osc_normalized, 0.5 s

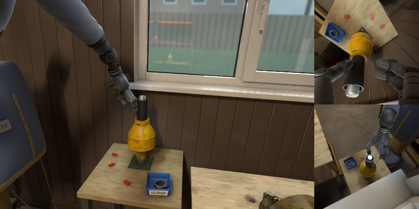R 585 234 1038, 30 27 -91, -63 78 2, 59, tips 0 -49 175, 15 33 162, -15 31 161. Base. Camera 768 -661 1340, -5 95 -31, 100 7 4

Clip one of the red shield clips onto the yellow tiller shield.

[-0.179, 0.089, -0.306, -0.041, 0.094, -0.150, 0.61, 0.000, 0.091, -0.077, 0.000, -0.046, -0.002, 0.000, -0.025, -0.006, 0.000, 0.000, 0.000]
